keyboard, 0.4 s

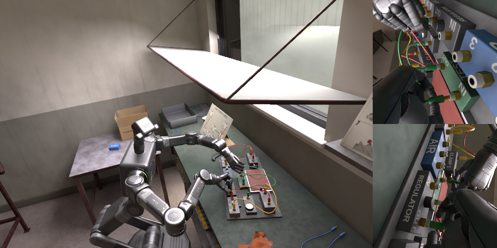R 142 957 1067, 67 68 -29, 40 0 92, 14, tips 17 27 107, 17 67 107, 6 44 74, -9 40 66, -22 39 60. L 245 948 1211, 74 67 -4, 4 1 100, 0, tips 17 -35 106, 19 -56 107, 7 -45 62, -10 -43 56, -22 -42 51. Base. Camera 1025, -6 42 90, 99 13 0

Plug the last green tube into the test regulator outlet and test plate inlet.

R> ring -1 1 1 L> a2 r1 w1 x1
